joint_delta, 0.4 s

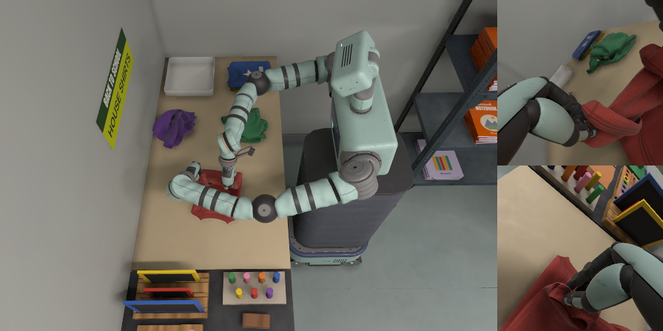R joints 92 16 -70 73 106 -80 21, 481 128 938, -6 -22 -97, 24 94 -23, 2, tips 12 27 105, 18 40 105, 3 42 106. L joints 76 30 -40 42 139 -101 -48, 610 91 938, -3 -22 -97, 14 96 -23, 2, tips 13 -29 105, 18 -42 105, 5 -43 106. Torso joints 232. Base. Camera 407 767 2129, 1 -52 -86, -100 1 -1

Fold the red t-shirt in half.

R504334484249490501406498t503527490i498485492m501491496 L522445541250532425342498t503477490i498515493m500508496 B500500500
